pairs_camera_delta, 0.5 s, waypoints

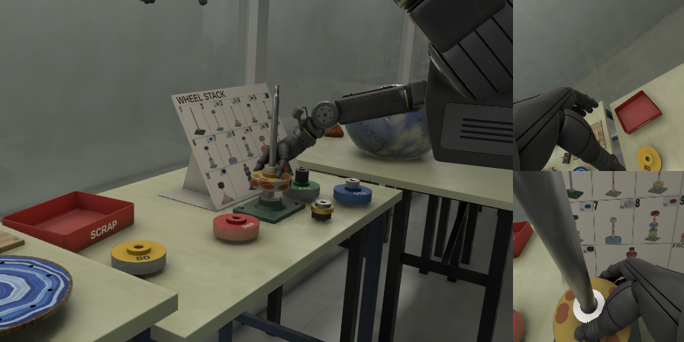R 28 8 1385, -40 85 -35, -65 1 76, 68, tips 13 0 105, 17 79 106, 3 83 105, -11 80 102, -24 78 90. L -139 -298 980, -5 96 26, 95 12 -29, 81, tips 13 10 103, 18 -89 104, 3 -90 105, -11 -90 102, -24 -88 86. Base. Camera 1207, 5 -96 -27

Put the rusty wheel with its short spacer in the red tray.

R: position x=+4 y=-118 z=-32 rotation rx=+0.2 ry=-2.2 rz=-0.5 grip=-15 thumb thumb_x=+1 thumb_y=+33 thumb_z=-3 index index_x=-1 index_y=-17 index_z=+0 middle middle_x=+0 middle_y=-11 middle_z=+0 ring ring_x=+1 ring_y=-5 ring_z=+0 | L: position x=+1 y=+0 z=-1 | base forward=+0 left=+0 turn_left=+0.0
